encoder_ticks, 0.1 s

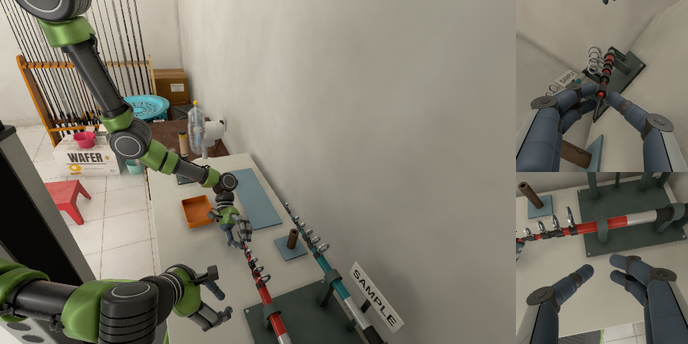R joints 13 -13 116 52 -91 53, 482 -181 177, 61 16 -78, 28 -96 2, 20, tips 0 -19 145, 12 18 146, -12 17 147. L joints 9 7 54 62 -76 -83, 524 61 80, 48 -87 8, -38 -28 -88, 13, tips 0 16 146, 12 -15 146, -12 -13 146. Torso joints 707. Base. Camera 512 -447 747, 5 79 -61, 100 0 9
2192,1895,3368,2636,1011,2646,20,0,-19,145,12,18,146,-12,17,147,2148,2129,2667,2758,1179,1109,13,0,16,146,12,-15,146,-12,-13,146,707,0,0,2048

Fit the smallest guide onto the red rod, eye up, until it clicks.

2191,1895,3367,2636,1011,2646,20,0,-20,146,12,18,146,-12,18,147,2148,2131,2665,2758,1179,1110,13,0,16,146,12,-15,146,-12,-14,146,707,0,0,2048
